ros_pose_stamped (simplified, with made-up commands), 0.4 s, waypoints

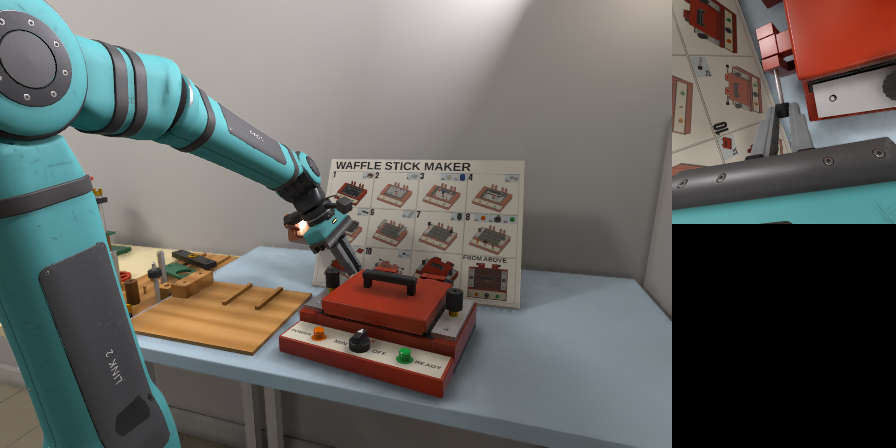R 491 -218 67, 7 -50 -86, -91 32 -26, 14. Camera -349 -310 368, 96 14 -24, 14 -99 -2
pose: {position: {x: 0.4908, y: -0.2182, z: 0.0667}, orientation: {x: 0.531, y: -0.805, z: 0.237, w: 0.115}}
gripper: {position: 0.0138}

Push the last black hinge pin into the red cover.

pose: {position: {x: 0.4859, y: -0.2310, z: 0.0666}, orientation: {x: 0.531, y: -0.805, z: 0.238, w: 0.116}}
gripper: {position: 0.0000}
